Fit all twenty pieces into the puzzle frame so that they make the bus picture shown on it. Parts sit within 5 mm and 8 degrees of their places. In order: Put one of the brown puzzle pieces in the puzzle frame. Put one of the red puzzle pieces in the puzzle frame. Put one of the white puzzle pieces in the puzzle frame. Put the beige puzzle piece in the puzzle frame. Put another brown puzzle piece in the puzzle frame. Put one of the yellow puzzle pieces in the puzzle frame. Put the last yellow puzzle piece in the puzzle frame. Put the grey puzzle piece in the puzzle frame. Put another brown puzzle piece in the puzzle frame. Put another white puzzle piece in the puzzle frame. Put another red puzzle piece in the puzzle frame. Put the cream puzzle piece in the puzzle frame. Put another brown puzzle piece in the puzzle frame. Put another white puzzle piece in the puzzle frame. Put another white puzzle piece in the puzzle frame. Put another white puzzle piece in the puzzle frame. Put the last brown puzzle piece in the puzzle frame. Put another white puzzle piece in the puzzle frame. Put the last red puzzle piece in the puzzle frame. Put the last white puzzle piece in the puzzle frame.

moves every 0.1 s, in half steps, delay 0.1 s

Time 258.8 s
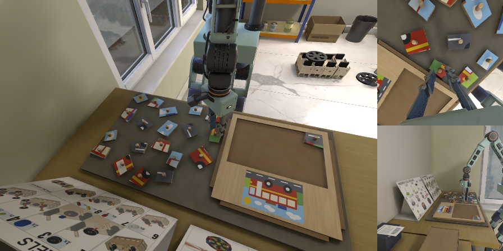C552 R515632343500600500449500586031e525488390

R500512500
hold
R500502500
R500500500500500500469
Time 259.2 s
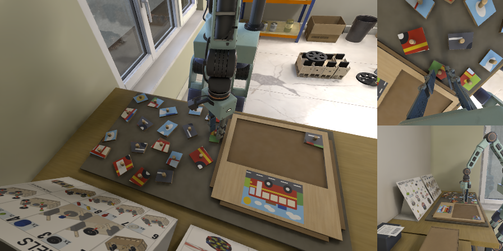C552 R515633343500600500449500586031e525489388

hold
hold
hold
hold
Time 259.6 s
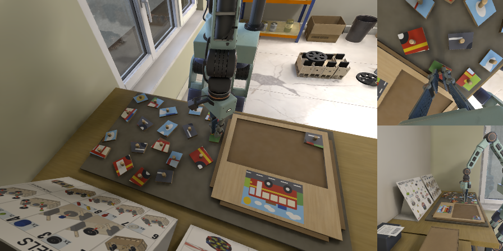C552 R515633343500600500449500586011e525489389

hold
hold
hold
R500488500
R502474499
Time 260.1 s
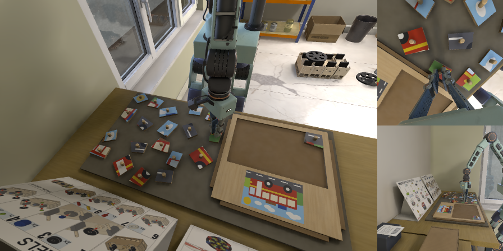C552 R515632343500600500449500586010e525489389

R508464498500494500500
R515462495500486500500
R529466491500476500500
R541472489500468500500
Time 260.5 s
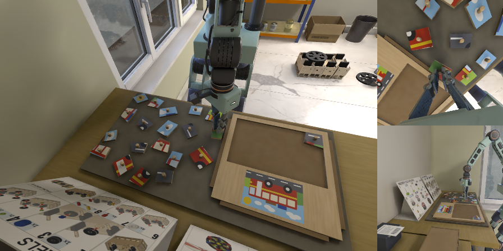C552 R518625342500600500440500580010e526485394

R555480485500464500500
R566486481500464500500
R574494478500464500500
R575500480500466500500
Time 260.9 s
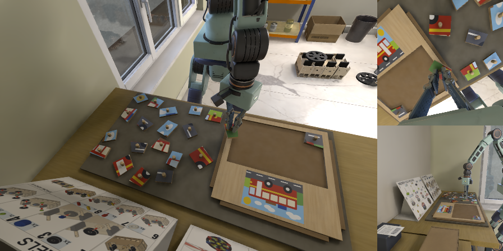C552 R532621338499600500421500561010e531485395

R578500478500464500500
R576500479499464498500
R576500479499464498500
R576500477499466498500
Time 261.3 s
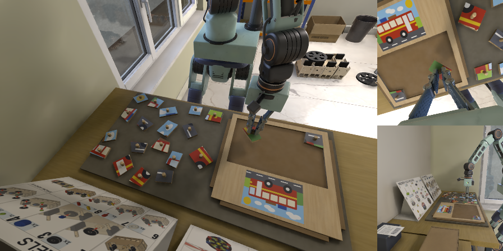C552 R549621333500600500407500537010e536487391

R576502479500464500500
R576500479500464500500
R576500479500466500500
R578500478499464498500
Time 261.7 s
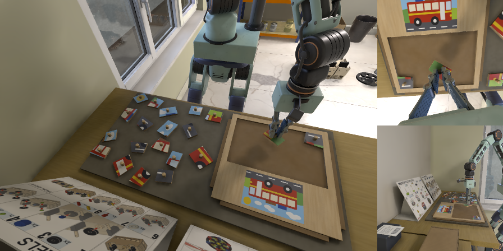C552 R566621328499600500401499510010e542491387

R574500478499464498500
R574500478499466498500
R575506480500464500500
R569510482500464500500
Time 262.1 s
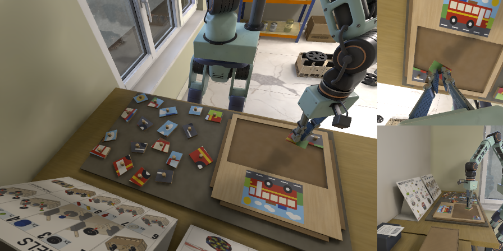C552 R583622323500600500402500482010e548497382

R557516484497466499500
R545520487497466499500
R533524491499472498500
R522524494500482500500
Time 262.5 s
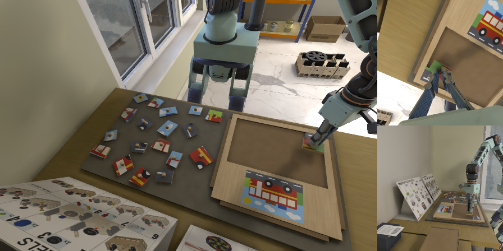C552 R593626320500600500409500459010e553504378

R509518496
R502512499
hold
R500502500
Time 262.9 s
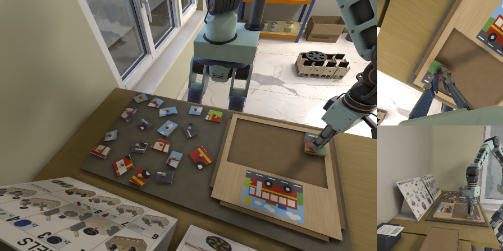C552 R594629320500600500410499456010e554506376

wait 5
R497500499
R496502500
R496506500500498500500
R497508499
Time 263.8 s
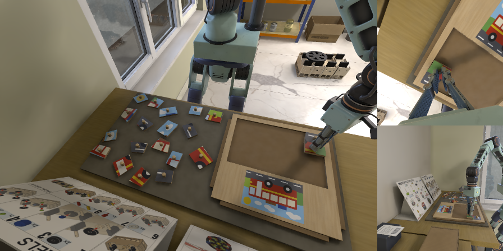C552 R594630319500600499410499456010e553506376

R500510500
R503510501
R504508503
R505504502
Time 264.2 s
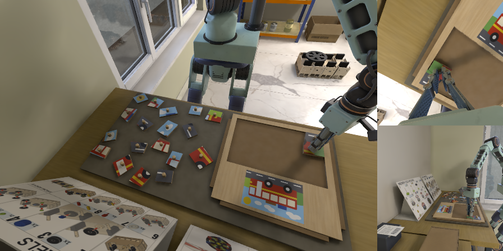C552 R594632320500600500411499455010e554507375

R504502503500500500520
hold
hold
hold
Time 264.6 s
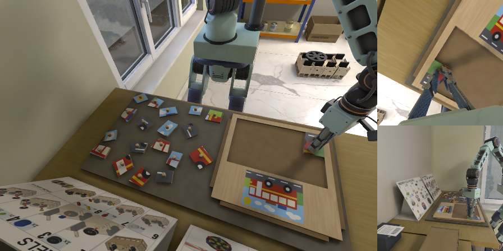C552 R595632320499600500411499455027e554507375

hold
hold
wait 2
R500490500
R498478501500502500500
